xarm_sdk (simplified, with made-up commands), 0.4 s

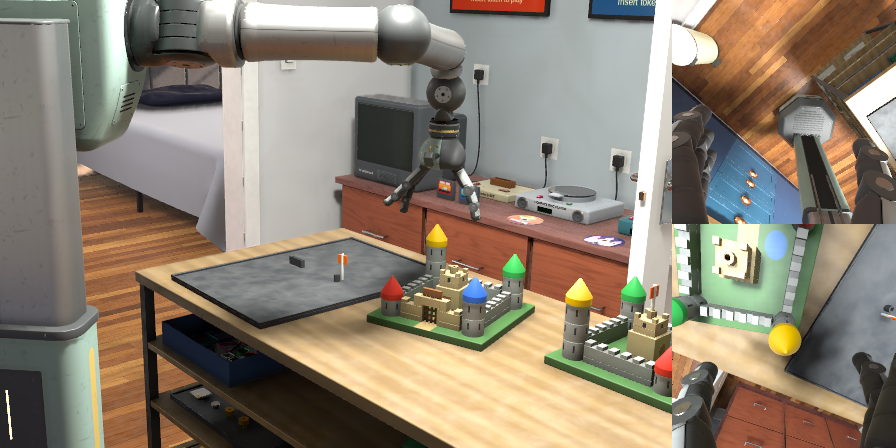R 358 -664 186, 0 1 -100, 23 97 1, 126, tips 0 -74 145, 23 101 130, 0 73 147, -23 100 132. L 499 252 424, 0 0 -100, 0 -100 0, 126, tips 0 76 145, 23 -74 147, 0 -74 147, -23 -74 147. Base. Camera -1348 -641 613, 96 10 -26, 11 -99 1
right.set_servo_cartesian([357.9, -664.2, 185.7, 179.3, -0.2, 166.6])
right.set_gripper_position(850)
right.move_thumb(0.0, -73.8, 145.4)
right.move_index(23.0, 101.4, 130.4)
right.move_middle(0.0, 72.6, 147.0)
right.move_ring(-23.0, 100.0, 131.5)
left.set_servo_cartesian([499.4, 252.2, 423.9, -179.9, 0.1, 0.0])
left.set_gripper_position(850)
left.move_thumb(0.0, 75.7, 144.9)
left.move_index(23.0, -74.0, 146.6)
left.move_middle(0.0, -74.0, 146.6)
left.move_ring(-23.0, -74.0, 146.5)
base.move(0.0, 0.0, 0.0)

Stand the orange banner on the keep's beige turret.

right.set_servo_cartesian([363.3, -642.8, 194.8, 179.2, -0.2, 173.5])
right.set_gripper_position(674)
right.move_thumb(0.0, -59.2, 144.9)
right.move_index(23.0, 102.0, 129.8)
right.move_middle(0.0, 56.1, 146.6)
right.move_ring(-23.0, 103.1, 128.6)
left.set_servo_cartesian([499.2, 252.3, 424.0, -180.0, 0.1, 0.1])
base.move(0.1, 0.1, 0.0)
